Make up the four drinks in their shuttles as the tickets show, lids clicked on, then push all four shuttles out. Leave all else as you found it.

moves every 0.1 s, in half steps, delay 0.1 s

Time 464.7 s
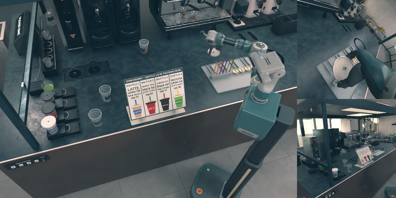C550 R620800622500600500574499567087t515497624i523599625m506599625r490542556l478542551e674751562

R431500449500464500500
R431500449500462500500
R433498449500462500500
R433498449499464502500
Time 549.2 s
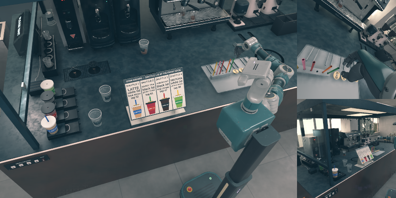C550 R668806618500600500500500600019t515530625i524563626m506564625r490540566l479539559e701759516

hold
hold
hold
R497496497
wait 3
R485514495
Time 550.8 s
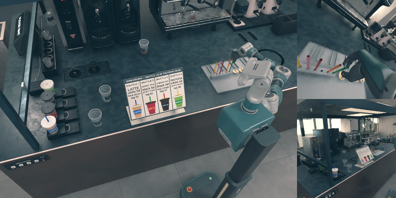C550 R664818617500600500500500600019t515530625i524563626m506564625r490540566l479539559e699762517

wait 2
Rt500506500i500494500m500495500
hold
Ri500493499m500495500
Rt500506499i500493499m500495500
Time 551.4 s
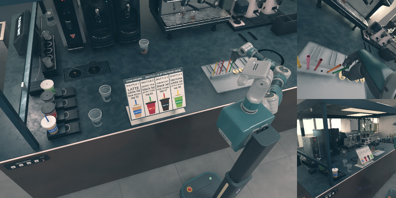C550 R664818617500600500500500600009t515535625i524558626m506560625r490540566l479539559e699762517

Rt500505500i500494500m500495500
Rt500505500m500495500
Rt500502500i499496500m500495500
Rt500503499i499498499m500499499
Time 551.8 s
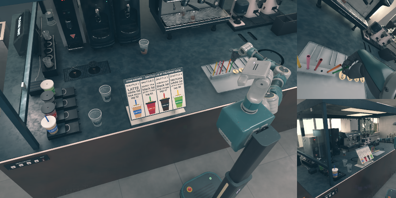C550 R664818617500600500500500600000t515539625i524553626m506555626r490540566l479539559e699762517

R499488497r500500498l500500499
R499470497l500500498
R498454495r500500497
R498448493
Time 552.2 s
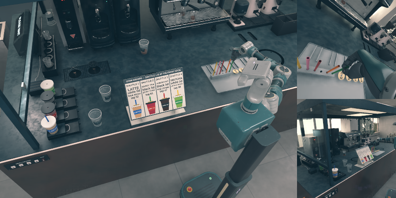C550 R664813617500600500500500600000t515539625i524553626m507555625r490540564l479539558e699760517

R498438495
R499424497
R499412497
R498404495
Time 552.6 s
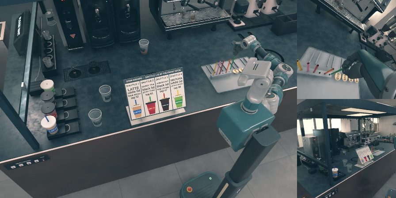C550 R664800618500600500500500600000t515540625i524553626m507555625r490540563l479539557e699757517

R498398493
R498396495e485466512
R495400490e485464514
R489406482e489468509
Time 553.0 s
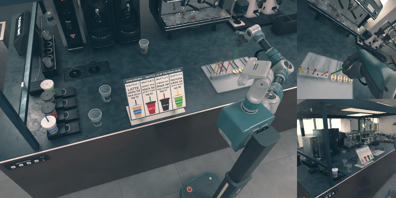C550 R664778617499600500500500600000t515540625i524553626m507555625r490540563l479539557e698751519

R478428460501502498500e503478499
R461462436501506498500e522492486
R456488425500506500500
R463498436500504500500
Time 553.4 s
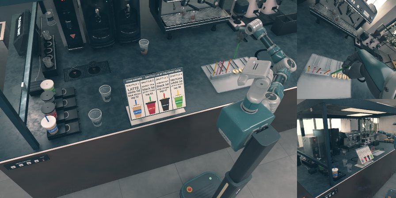C550 R658766608500600501503499600000t515540625i524553626m507555625r490540563l479539557e700746518

R476500460498504499500
R489502483
hold
hold
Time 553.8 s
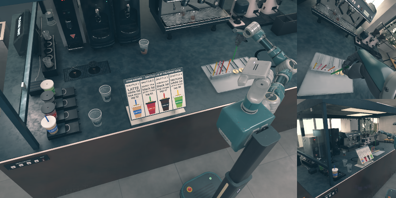C550 R654766601501600500505500600000t515540625i524553626m507555625r490540563l479539557e702747516

hold
B501501502
B504505506
B509510512
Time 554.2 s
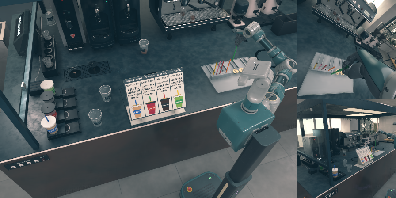C550 R653766601500600500505500600000t515540625i524553626m507555625r490540563l479539557e702747516

R492498497 B514516518
B518522524
B521527530
R498498495 B525531535
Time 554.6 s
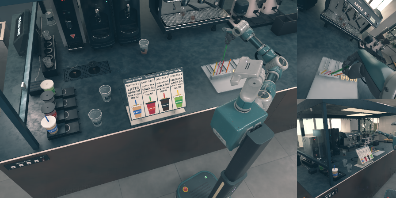C550 R628766606500600500497500600000t515540625i524553626m507555625r490540563l479539557e682747525

B529535540
B532540545
B534544549
B537547553
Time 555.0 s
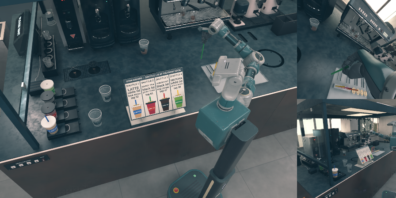C550 R581766609500600500484500599000t515540625i524553626m507555625r490540563l479539557e646747536

B539550556
B541553559
B542555561
B543556562
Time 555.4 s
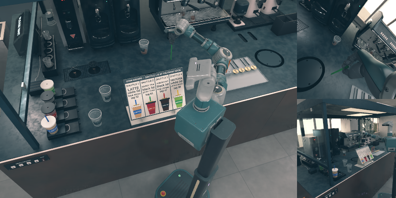C550 R528766605500600500469500595000t515540625i524553626m507555625r490540563l479539557e609747542

B544557563
B544558564
B544558564
B543556563
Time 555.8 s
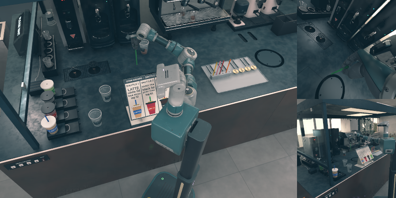C550 R462766589500600500452500588000t515540625i524553626m507555625r490540563l479539557e555747542

B542555561
B541553559
B540551557
B537548554
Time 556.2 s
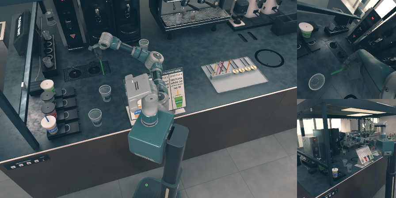C550 R404766561501600500436500577000t515540625i524553626m507555625r490540563l479539557e503747533

B535544550
B532540545
B529536540
B525532536
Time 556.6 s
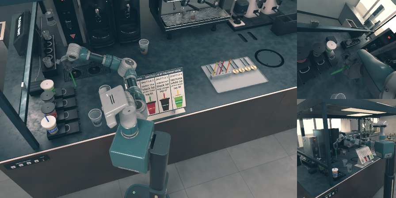C550 R361766532501600500426500567000t515540625i524553626m507555625r490540563l479539557e462747518

B522527531
B518521525
B514516519
B510511513
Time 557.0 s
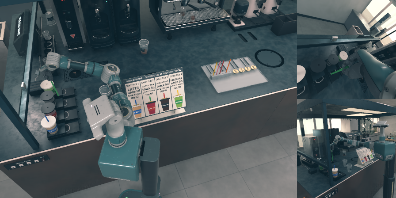C550 R336766510501600500420500560000t515540625i524553626m507555625r490540563l479539557e434747503

R504498499499500502500 B505506506
R503498497
hold
hold
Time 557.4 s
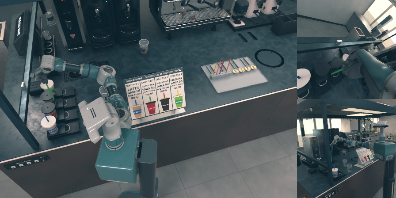C550 R334766508500600500419500559000t515540625i524553626m507555625r490540563l479539557e432747502

hold
hold
hold
hold
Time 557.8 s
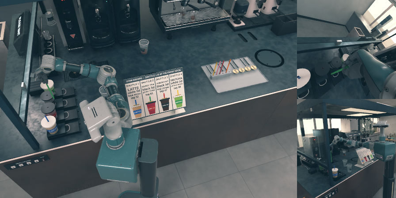C550 R333766507500600500419500559000t515540625i524553626m507555625r490540563l479539557e431747501

hold
R488510487499500502500
R468524476
R456532468499498502500
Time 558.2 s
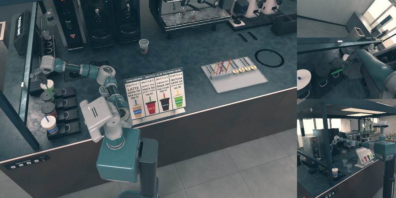C550 R331768506499600500419499559000t515540625i524553626m507555625r490540563l479539557e431747501

R456534468499498504500
R466534476499500504500
R479532482
R491528489499500502500
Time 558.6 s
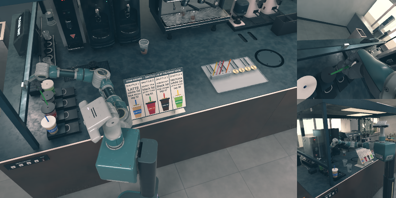C550 R322776500498600498419499558000t515540625i524553626m507555625r490540563l479539557e423751498

R499520496
R503510499
R503502497
hold
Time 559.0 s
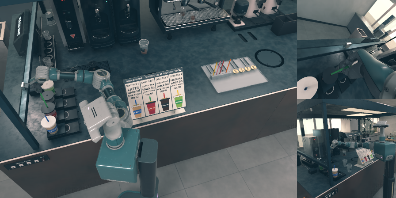C550 R322779500497600498419499558000t515540625i524553626m507555625r490540563l479539557e424752498

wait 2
R505500498
R506504496
R506512496
R503520497
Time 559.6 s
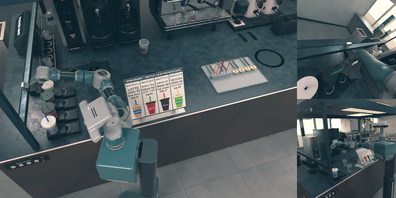C550 R322780500497600498419498558000t515540625i524553626m507555625r490540563l479539557e424752498

R501526498
R501526496
R503516497
hold
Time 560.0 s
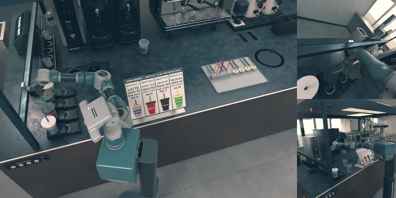C550 R322785500497600498419499558000t515540625i524553626m507555625r490540563l479539557e425754498

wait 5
R503498499
hold
hold
hold
R503518497
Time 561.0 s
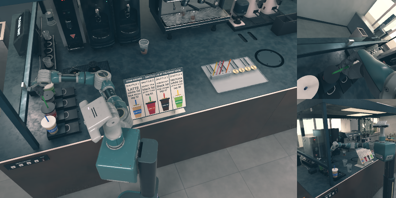C550 R322786500497600498419498558000t515540625i524553626m507555625r490540563l479539557e425754499

R503540497
R501556498
R501562498e506516500
R501564498e504514499
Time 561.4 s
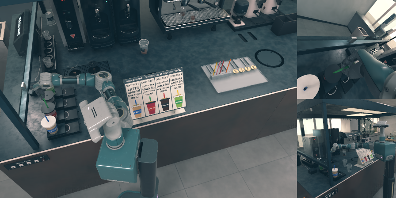C550 R322794500497600498419499558000t515540625i524553626m507555625r490540563l479539557e426757499

R503560499
R503550497
R501538496
R501526496
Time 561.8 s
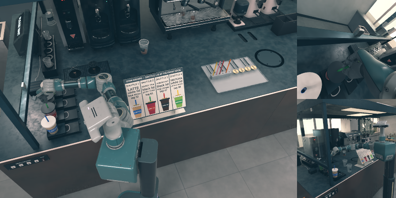C550 R322808500497600498418499558000t515540625i524553626m507555625r490540563l479539557e427760498

R501516496
R503508499
hold
hold
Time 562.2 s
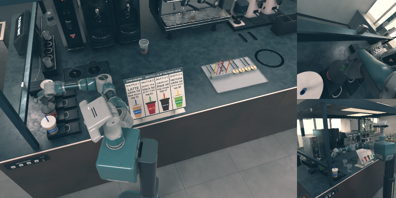C550 R322811500497600498418498558000t515540624i524553625m506555625r490540563l479539557e427761498

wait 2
Rt500501499i500499500
Rt500501500i500500501m500500501
Rt500499500i500501500m500501500
Rt500498500i500502499m500502500
Rt500497500i500502499m500503500
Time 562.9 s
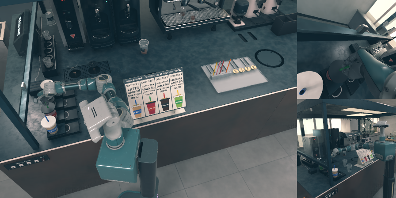C550 R322811500497600498418499558001t515538625i524553627m506555625r490540563l479539557e427761498

Rt500497500i500506500m500504500
Rt500493500i500510500m500508500r500500501l500500501
Rm500506500r500500502l500500502
Rm500503500
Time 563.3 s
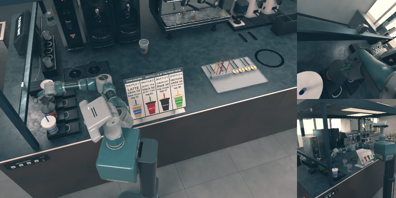C550 R322811500497600498418499558010t515535625i524559626m507560625r490540563l479539557e427761498

Rr500500502
hold
hold
R503482497
R505458498
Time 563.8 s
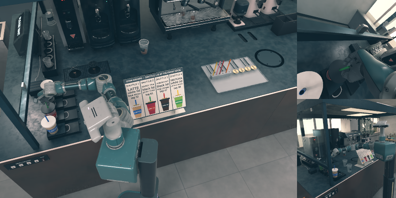C550 R322811500497600498418499558018t515531624i524563626m507563625r490540566l479539559e427761498

R518438510
R539434533501502498500
R557434549501504496500
R563436556501504496500
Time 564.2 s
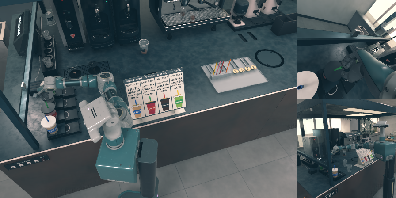C550 R327799505498600499419499559018t515530624i524563626m506563625r490540566l479539559e433756501

R555442549501502496500
R542454538501502496500
R526472522
R512488508
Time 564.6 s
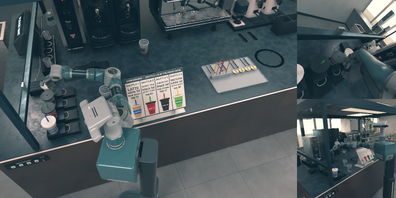C550 R337788515500600500420500560018t515530624i524563626m506563625r490540566l479539559e440753504

hold
hold
hold
hold
B497497496
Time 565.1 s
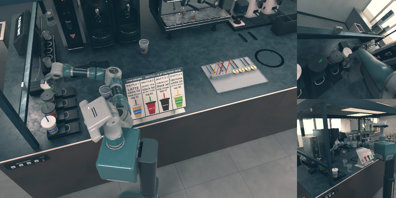C550 R338787516500600500420501561018t515530624i524563626m506563625r490540566l479539559e441752504

B492493490
B486488483
B480483476
B474478469
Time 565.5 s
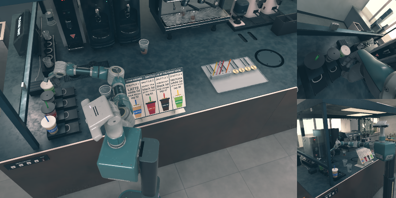C550 R345787522501600500422501563018t515530624i524563626m507563625r490540566l479539559e448752507

B469474462
B464470457
B460467452
B456464447
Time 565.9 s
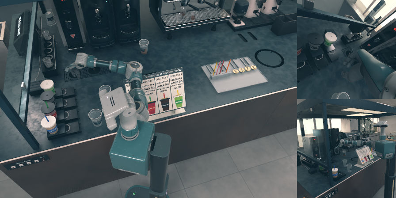C550 R376787544500600500429501571018t515530624i524563626m506563625r490540566l479539559e476752518

B453462443
B450460440
B448459438
B446457436
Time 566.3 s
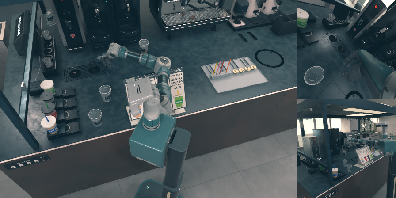C550 R436787574500600499444501583018t515530624i524563626m506563625r490540566l479539559e535752529

B445456435
B445456435
B446457435
B447459437
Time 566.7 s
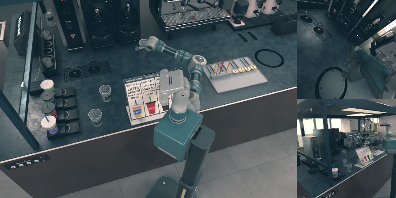C550 R493787590500600499459501591018t515530624i524563626m506563625r490540566l479539559e577752530

B449460439
B452461442
B455463446
B459466450
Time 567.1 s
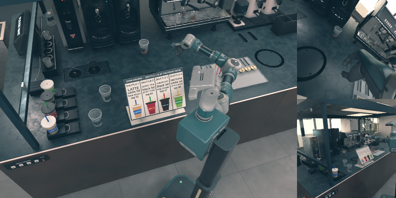C550 R556787596500600499477500597018t515530624i524563626m506563625r490540566l479539559e627752522

B463470455
B468473461
B473477467
R497498497 B478482474
